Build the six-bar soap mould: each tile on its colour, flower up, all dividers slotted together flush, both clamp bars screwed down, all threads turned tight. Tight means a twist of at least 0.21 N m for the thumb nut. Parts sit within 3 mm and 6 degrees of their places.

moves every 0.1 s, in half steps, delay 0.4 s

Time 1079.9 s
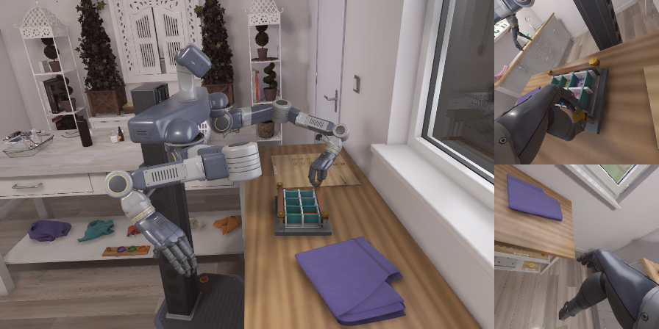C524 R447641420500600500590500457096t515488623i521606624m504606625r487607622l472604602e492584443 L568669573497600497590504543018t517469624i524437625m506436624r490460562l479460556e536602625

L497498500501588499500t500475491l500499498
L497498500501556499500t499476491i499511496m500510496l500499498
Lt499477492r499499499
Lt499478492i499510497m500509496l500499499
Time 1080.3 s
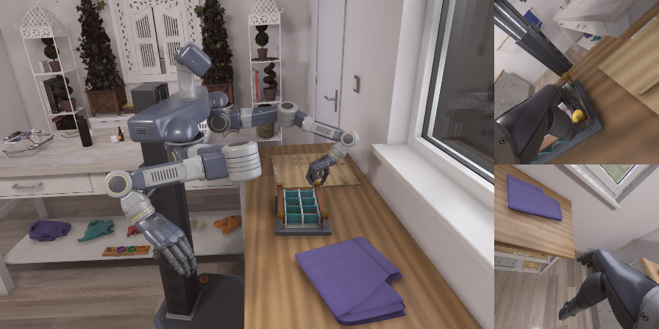C524 R447641419500600500590500457096t515488623i521606624m504606625r487607622l472604602e492584443 L568669573496600499598504481018t516470624i524438625m506436624r490460559l479460553e539601611

Lr500499499
L497498500501498499500t499484495i499507498m500507497r500499499
L496496501501488499500t500495499i500503499m500503499r501500500
L496496501501472499500t500501500i500499500m500499500r500501501l500501500
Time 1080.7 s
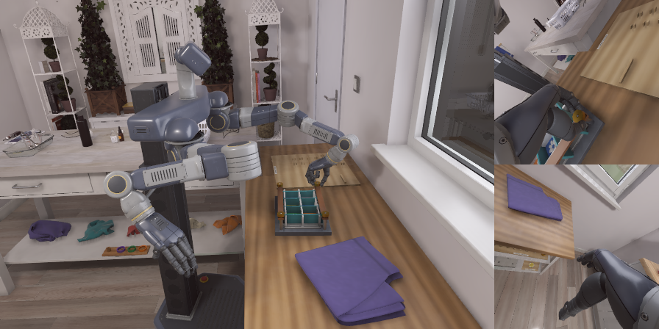C524 R447641419500600500590500457096t515488623i521606624m504606625r487607622l472604602e492584443 L568669573496600501586504449018t516470624i524438625m506436625r490459557l478459551e539599605

L496498501500438500500t500502500i500498500m500498500e500510524
L497498503499404499500t500502500i500497500m500497500
Re503500503 L498498504499388499500t500503500i500496500m500496500e490514582
L498500504500386500500t500504500i499495500m500496500r500500502l501501503
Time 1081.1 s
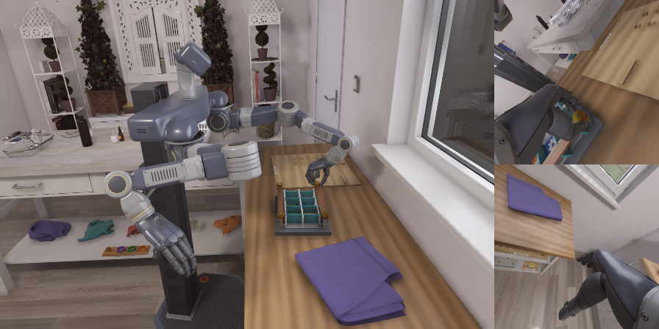C524 R447641419500600500590500457096t515488623i521606624m504606625r487607622l472604602e492584443 L568668572496600502589504455020t516472624i525437625m506436625r490458556l478458551e539599605

L498500504500386500500r500501506e468504613
L498498504499386499500l501501506
L497498503497386497500t499500500r500500503e445490618
L499498501497386497500r500500502l500501504
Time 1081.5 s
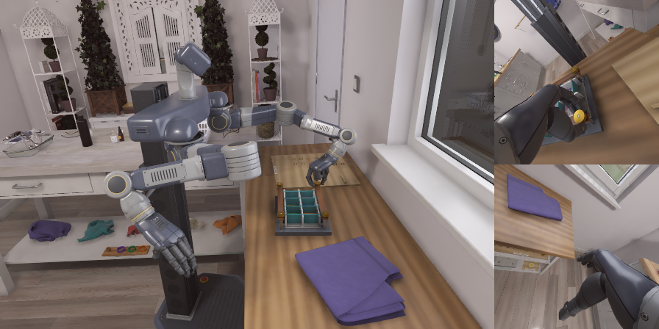C524 R447641419500600500590500457096t515488623i521606624m504606625r487607622l472604602e492584443 L568668572497600500597503525028t516475624i525433625m506432625r490459557l478459551e538601616

L497498503499386499500r500500502l500500502e438464586
L497498503499394499500l500500502
L496498501497434497500r500500502
L497498500497478497500
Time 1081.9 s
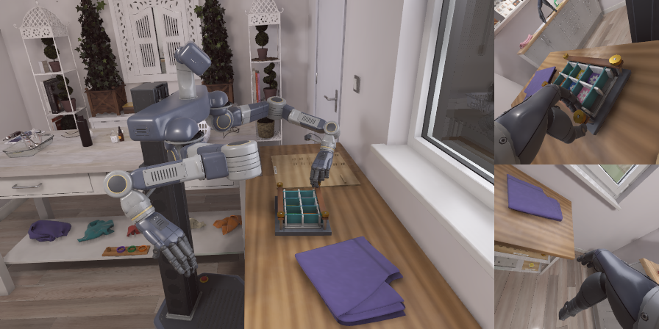C524 R447641420500600500590500457096t515488623i521606624m504606625r487607622l472604602e492583443 L568668572499600497534503594032t515477624i524430625m506430625r490460563l479461558e526600647

hold
L499500501500500500500
hold
hold
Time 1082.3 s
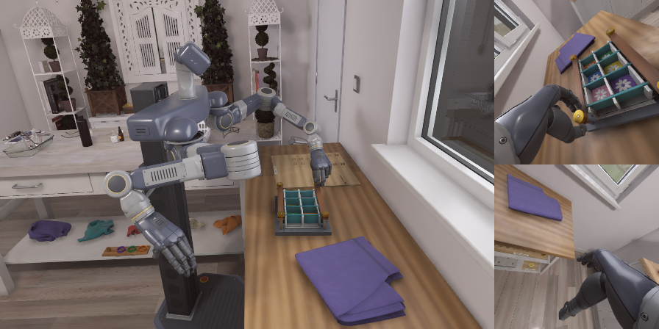C524 R446641420500600500590500457096t515488623i521606624m504606625r487607622l472604602e492584443 L568668572501600496484504599032t515477624i524430625m506430625r490460565l479461559e518592655

hold
hold
L500500500500504500500t500495500i500505500m500504500
L500500500500510500500
